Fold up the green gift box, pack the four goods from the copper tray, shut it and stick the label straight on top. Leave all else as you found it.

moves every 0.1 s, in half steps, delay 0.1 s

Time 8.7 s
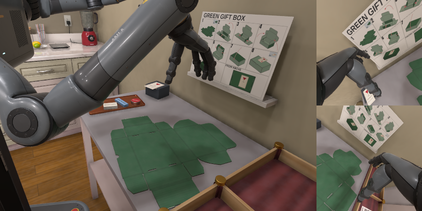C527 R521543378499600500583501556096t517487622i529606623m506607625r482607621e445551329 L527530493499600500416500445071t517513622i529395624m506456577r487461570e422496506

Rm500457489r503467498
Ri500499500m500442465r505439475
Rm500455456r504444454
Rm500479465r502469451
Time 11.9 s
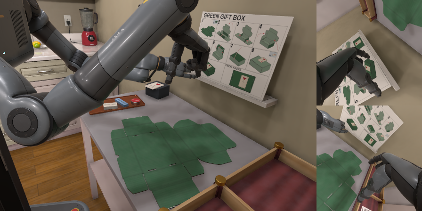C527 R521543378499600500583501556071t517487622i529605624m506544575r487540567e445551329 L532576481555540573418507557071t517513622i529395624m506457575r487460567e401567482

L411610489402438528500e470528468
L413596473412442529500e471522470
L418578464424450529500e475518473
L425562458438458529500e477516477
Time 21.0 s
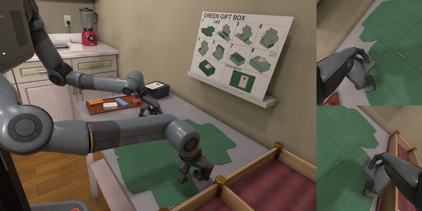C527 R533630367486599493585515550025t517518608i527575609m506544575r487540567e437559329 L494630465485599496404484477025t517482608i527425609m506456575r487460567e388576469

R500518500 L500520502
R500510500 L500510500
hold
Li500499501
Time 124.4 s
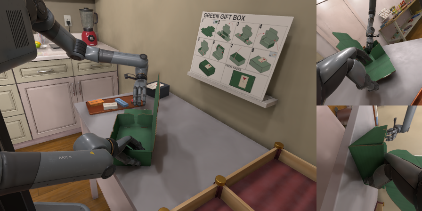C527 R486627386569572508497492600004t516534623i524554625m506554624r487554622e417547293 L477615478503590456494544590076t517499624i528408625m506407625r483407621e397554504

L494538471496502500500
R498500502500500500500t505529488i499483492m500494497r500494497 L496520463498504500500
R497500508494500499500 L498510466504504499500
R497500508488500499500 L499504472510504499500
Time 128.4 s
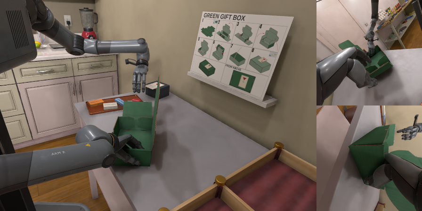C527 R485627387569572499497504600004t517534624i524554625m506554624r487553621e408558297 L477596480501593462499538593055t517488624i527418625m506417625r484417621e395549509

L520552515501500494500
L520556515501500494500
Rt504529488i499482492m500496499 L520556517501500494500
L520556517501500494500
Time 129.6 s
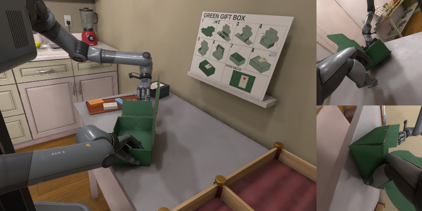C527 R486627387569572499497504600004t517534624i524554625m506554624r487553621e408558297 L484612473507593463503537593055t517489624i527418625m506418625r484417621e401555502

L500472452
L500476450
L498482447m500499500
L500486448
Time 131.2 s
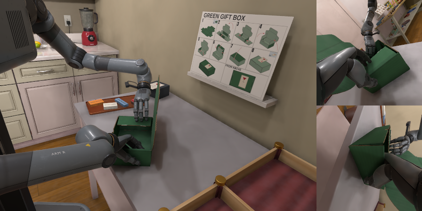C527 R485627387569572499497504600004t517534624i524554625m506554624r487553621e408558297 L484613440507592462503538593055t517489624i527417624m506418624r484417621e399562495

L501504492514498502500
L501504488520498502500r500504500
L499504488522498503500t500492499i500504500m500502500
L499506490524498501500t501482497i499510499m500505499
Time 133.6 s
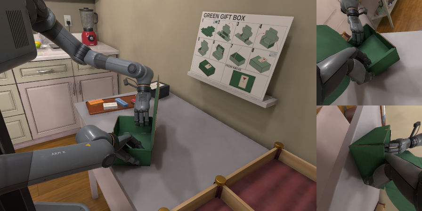C527 R486627387569572499497504600004t517534624i524554625m506554625r487553621e408558297 L484620442502600503501497600015t518465622i525434624m506434623r486435621e405558497

Lt502483494i499515496m500508498
Lt501483494r500504499
Lr500503499
Lt502481493i499515495m500508497
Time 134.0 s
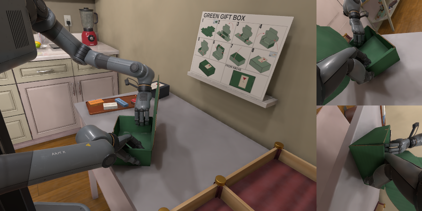C527 R486627387569572499497504600004t517534624i524554625m506554625r487553621e408558297 L484620442502600502501498600014t517465622i525436624m506435624r486436621e405558497

L500502502502498500500m500508498
L500504500506498499500
R504500499 L504502499506500499500
R514500500 L512502499504500500500
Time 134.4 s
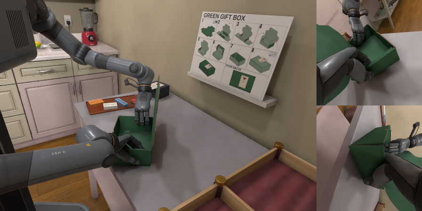C527 R486627387569572499497504600004t517534624i524554625m506554625r487553621e408558297 L484620443502600504500496600009t517464622i525439623m506439623r486438620e405558497

R528500501 L526502499
R544500501502498500500 L538502499500498500500
R552500502502496500500 L547502498
R554500501 L549502498500498500500t502482493m500505498r500501500
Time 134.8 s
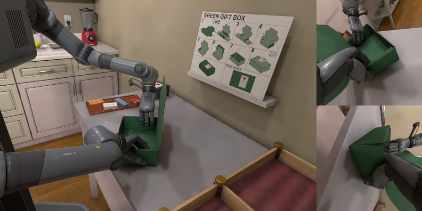C527 R494627387569572501495503600004t517534624i524554625m506554625r487553621e417554299 L492620443502600505499495600007t517463621i525440623m506440623r486438620e412557493

R546500502500498500500t504526490i499483493m500496498 L543502497500498500500
R532500500 L531500498500498500500
R518500500e515492506 L516500498
hold
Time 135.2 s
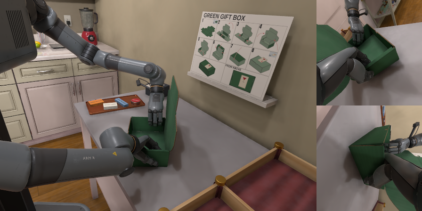C527 R502627387569572501494504600004t517533624i524554625m506554624r487553621e424550302 L499620442502600505498495600007t517463621i525440623m506440623r486439620e418556490

hold
hold
R498498498504500500500t502514496i499491497m500498499r500498499
R499496494506500499500t500499500i500499500m500499500r500499500
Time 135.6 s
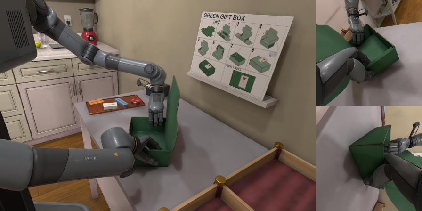C527 R502627386569573502494502600004t517533624i524554625m506554624r487553621e423550301 L499620442502600505498495600007t517463621i525440623m506440623r486439620e418556490

R499496492508502499500i500501500m500501500r500501500
R499492492508502501500t500499500i500502500m500502500r500502500
R499474494504500513500t500499500i500503500m500503500r500502500e516470484 Li499512497m500507498r500501500
R498456498501500524500t500498500m500503500r500502499e553430478 Lt501485495
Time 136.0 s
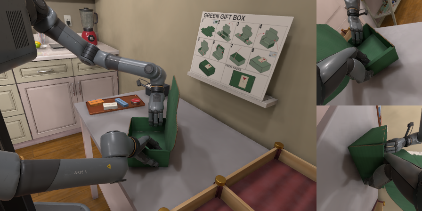C527 R501626385567574505495497600009t517531624i524556626m506556625r487556622e419554301 L499620442502600505498495600005t517461621i525440623m506440623r486439620e418556490

R502446498498500530500t500493500i501512500m500508500r499509499
R500448498498500530500t500489499i501512500m500512499r499516499 Lt502483493i499512495m500507497r500502500
R498446500500502530500t500488500i501514499m500515500r498517500
R496450501501500528500t500493500i501511499m500511500r499510500
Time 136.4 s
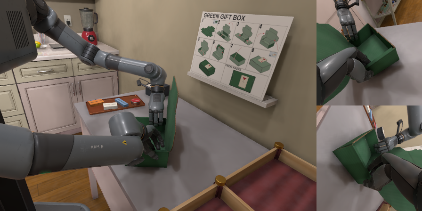C527 R501615385550586505496497600027t517523624i525567626m506566624r486568621e428540297 L499620442502600505498495600004t516462622i525441624m506440623r486439620e418556490

R491468505504500515500t500497500i501506499r500504500
R484488512510500501500r500501500 Lt502482493i499512496m500508497r500503499
R480496514515500494500m500501500
R480496514513502492500
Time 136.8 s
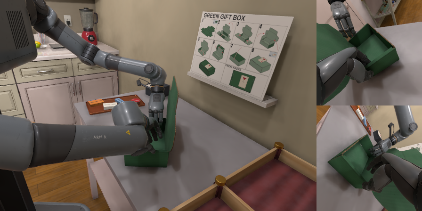C527 R498609387543590509496491600040t517519624i526575624m506575625r485575621e430537296 L499620442502600505498495600004t516462622i525441624m506441623r486440620e418556490

R480498514513504492500 L500502500
R482496516513504490500
R480498516511504491500
R480496516509504491500
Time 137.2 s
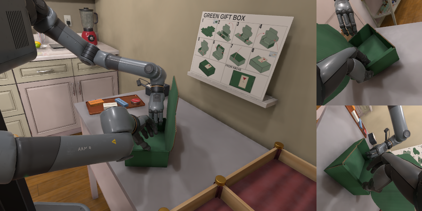C527 R494608391550585517498482598040t517519624i526575624m506575625r485575621e424542294 L499620442502600505498495600004t516462622i525442624m506441623r486440620e418556490

R480496516509504493500
R480496516509506493500
R480498518509508495500
R479496520509508495500
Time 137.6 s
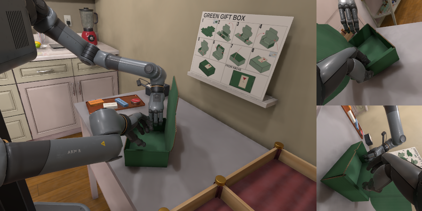C527 R490607394555581520501475597040t517519624i526575624m506575625r485575621e420544292 L499620442502600505498495600004t516462622i525442624m506441623r486440620e418556490

R480492528508508497500
R481496524508510499500e554440507
R488498519506514501500e543454513
R486502518504514500500e536466517
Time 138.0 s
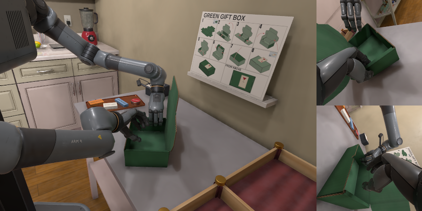C527 R486606399558579521508469595040t517519624i526575624m506575625r485575621e427536293 L499620442502600505498495600004t516462622i525442624m506441623r486440620e418556490

R488498519504514502500
R487500521503516504500
R489500525501518506500 Lt503482493
R491500527501518506500
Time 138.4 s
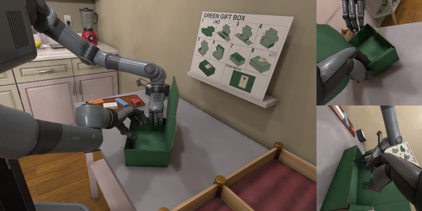C527 R483606403558580516520467592040t517519624i526575624m506575625r485575621e434531297 L499620442502600505498495600004t516462622i525442624m506441623r486440620e418556490

R491500527503520508500
R491500527505520511500
R490498529504522513500
R492498529502522514500
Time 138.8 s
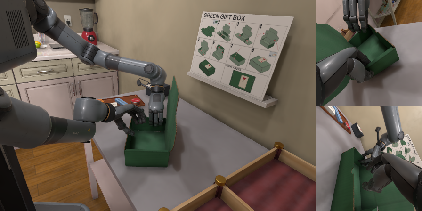C527 R481606410553584509539467586040t517519624i526575624m506575625r485575621e438533305 L499620442502600505498495600004t517462622i525442624m506441623r486440620e418556490

R492500529502522516500e520504535
R492500529504524517500e518506536
R492498529504526519500
R492496529503526521500
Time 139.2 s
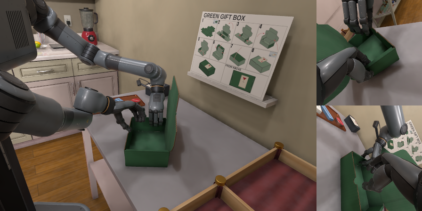C527 R479606415544590503556470578040t517519624i526575624m506575625r485575621e441534310 L499620442502600505498495600004t517462622i525442624m506441623r486440620e418556490

R492496529505526521500
R492496529505526523500
R492498529505526525500
R494496530507526523500
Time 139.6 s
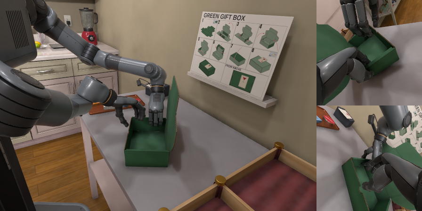C527 R477606421527596499575479563040t517519624i526575624m506575625r485575621e443537318 L499620442502600505498495600004t517462622i525442624m506441623r486440620e418556490

R496496530507526523500e506510535
R496498530507524523500e506508535
R497500528508520519500
R499504526504516515500
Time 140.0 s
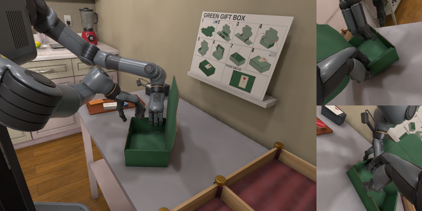C527 R475605428510600501588491547040t517519624i526575624m506575625r485575621e444540326 L499620442502600505498495600004t517462622i525442624m506441623r486440620e418556490

R499506524503510508500
R499508524502504502500
R499512524
R499512522
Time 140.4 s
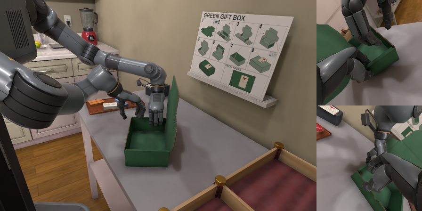C527 R475607434505600502591495541040t517519624i526575624m506575625r485575621e444543332 L499620442502600505498495600004t517462622i525442624m506441623r486440620e418556490

Lt503482494i500511496m500508496
R500502504
hold
hold
hold
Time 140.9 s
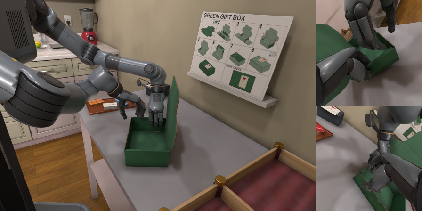C527 R474608436505600502591495541040t517519624i526575624m506575625r485575621e444544335 L499620442502600505498495600004t517462623i525441624m506441623r486440620e418556490

hold
R500500498
hold
R502500498
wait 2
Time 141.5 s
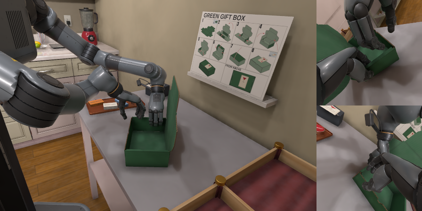C527 R475608436505600502591495541040t517519624i526575624m506575625r485575621e444544335 L499620442502600505498495600004t517462623i525441624m506441623r486440620e418556490

hold
R500512502 Lt503486495i500509497r500501500
R500522504 L500504500t502489496i500508497m500507497
R500522504 L500506500t502490496i500507497m500506497
R502516500 Lt502491497i500507498m500505498
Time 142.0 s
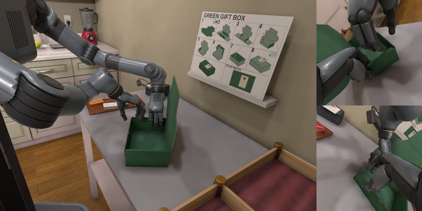C527 R474611436505600502591495541040t517519624i526575624m506575625r485575621e443545336 L499620442502600505498495600005t517462623i525441624m506441623r486440620e418556490

R500522498e500500504 L500506500t502491497i500506498
R500526498i500502501 Li500505498m500504498
R499532496 L502508500i500505498
R499536496 Lt502491498
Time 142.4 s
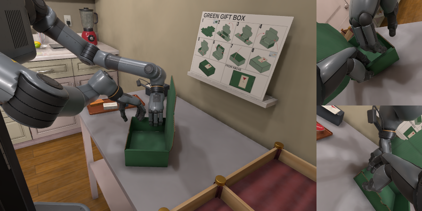C527 R475612436507600504591492541039t517519624i526573623m506575625r485575621e443545336 L499620442502600506498495600005t517463623i525442624m506441623r486441620e418556489

R499536496i500504502 Lm500503499
R499536496i500505502 Li500504499
Li500504499
Ri501506503 Lt501493498i500503499m500502499
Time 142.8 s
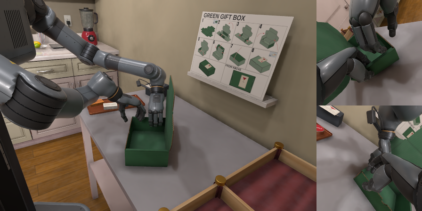C527 R475612437508600505591491541039t517519624i526572623m506575625r485575621e442546336 L499621442503600506498494600006t517464623i525442624m506441623r486441620e418556489

Ri501506503 Lt500498499i500501499m500501499
Ri500506502 Lt500501500i500499500m500499500r500499500
Lt500501500
Lt501501500i500498500m500498500r500498500
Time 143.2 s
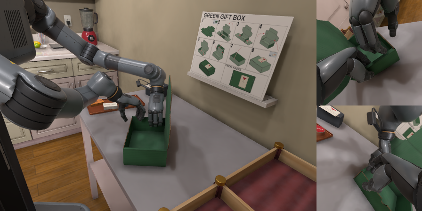C527 R475612437508599506591490541040t517519624i526574625m506575625r485575621e442546336 L498621442502600506498494600008t516466623i525441624m506441623r486440620e418556489

Lt501502500i500497500m500497500r500497500
Lt501507499i501493500m500494500r499494500
Lt500509500m500494501r499494500
Lt500507500i500495501m500495501r500495500
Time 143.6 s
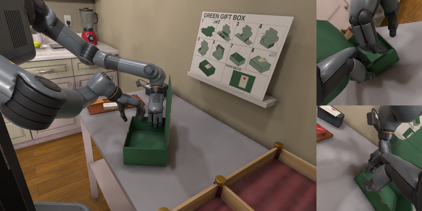C527 R474612437508599506591490541040t517519624i526575625m506575625r485575621e442546336 L498621442502600505498495600014t517468623i525438624m506438623r486437620e418556489

Lt499503501i500497501m500497501
hold
hold
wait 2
L508506503
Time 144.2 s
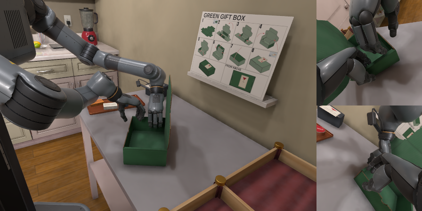C527 R474612437508599506591490541040t517519624i526575625m506575625r485575621e442546335 L498621442502600505498495600026t516475624i525433625m506432624r486432620e418556489

L510508503
L508506503
hold
hold
R503534492 L504500502
